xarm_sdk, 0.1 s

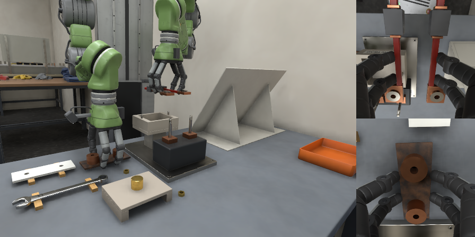R 386 -177 15, 0 0 -100, -98 -21 0, 39, tips 18 -28 146, 18 27 146, -18 28 146, -18 -28 146. L 280 46 181, 0 0 -100, -20 98 0, 52, tips 18 34 146, 18 -34 146, -18 -34 146, -18 34 146. Base. Camera 948 -262 271, -86 45 -25, 46 89 5
right.set_servo_cartesian([386.4, -176.6, 14.6, 180.0, 0.0, -77.6])
right.set_gripper_position(265)
right.move_thumb(18.3, -28.0, 146.3)
right.move_index(18.4, 27.4, 146.3)
right.move_middle(-18.4, 27.5, 146.3)
right.move_ring(-18.4, -27.7, 146.3)
left.set_servo_cartesian([280.3, 45.9, 181.2, -179.9, 0.0, -168.4])
left.set_gripper_position(350)
left.move_thumb(18.4, 34.0, 146.3)
left.move_index(18.4, -33.9, 146.3)
left.move_middle(-18.4, -33.7, 146.3)
left.move_ring(-18.4, 34.2, 146.5)
base.move(0.0, 0.0, 0.0)

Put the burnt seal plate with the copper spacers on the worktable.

right.set_servo_cartesian([386.1, -176.4, 14.0, 179.9, 0.0, -77.6])
right.set_gripper_position(278)
right.move_thumb(18.3, -29.0, 146.3)
right.move_index(18.4, 29.4, 146.3)
right.move_middle(-18.4, 29.5, 146.3)
right.move_ring(-18.4, -28.0, 146.1)
left.set_servo_cartesian([280.4, 45.9, 182.1, -179.9, -0.1, -168.4])
left.set_gripper_position(249)
left.move_thumb(18.4, 14.8, 141.3)
left.move_index(18.4, -4.1, 136.5)
left.move_middle(-18.4, -5.0, 137.4)
left.move_ring(-18.4, 4.5, 137.8)
base.move(0.1, 0.0, 0.0)
